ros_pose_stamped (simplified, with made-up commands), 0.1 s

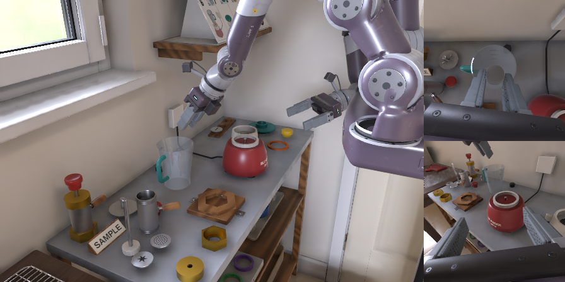R 308 -140 171, 70 65 -29, 69 -72 8, 94. L 559 118 207, 58 3 -81, -15 -98 -14, 30. Base. Camera 63 918 575, 42 -81 -41, -89 -46 -2
right_pose: {position: {x: 0.3076, y: -0.1401, z: 0.1711}, orientation: {x: -0.736, y: -0.323, z: -0.562, w: 0.195}}
right_gripper: {position: 0.0940}
left_pose: {position: {x: 0.5587, y: 0.1184, z: 0.2065}, orientation: {x: -0.947, y: 0.095, z: -0.303, w: 0.045}}
left_gripper: {position: 0.0301}
base: {forward: 0.0000, left: 0.0000, turn_left: 0.000}

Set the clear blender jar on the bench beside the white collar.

right_pose: {position: {x: 0.3075, y: -0.1405, z: 0.1711}, orientation: {x: -0.736, y: -0.324, z: -0.562, w: 0.195}}
left_pose: {position: {x: 0.5755, y: 0.0783, z: 0.1944}, orientation: {x: -0.942, y: 0.097, z: -0.320, w: 0.041}}
